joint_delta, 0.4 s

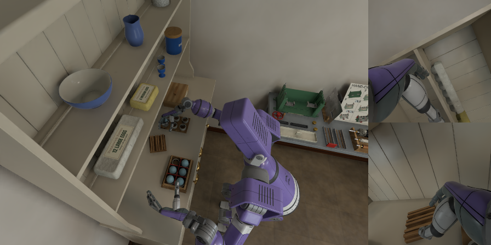R joints 59 40 -11 89 79 -63 27, 601 -208 107, 3 78 -62, 100 -2 2, 37, tips 15 11 124, 15 82 126, 7 44 74, -10 40 66. L joints 41 43 35 141 68 -68 109, 440 258 394, 54 -84 11, -84 -53 12, 96, tips 15 12 123, 21 -106 124, 4 -106 125, -13 -107 122. Torso joints 426. Base. Camera 294 497 1197, 14 -58 -80, -97 -24 0

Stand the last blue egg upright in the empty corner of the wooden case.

R428554577513441567608501t500500500i500500500m500500500r500500500 L500500499500499500500500 B500500500
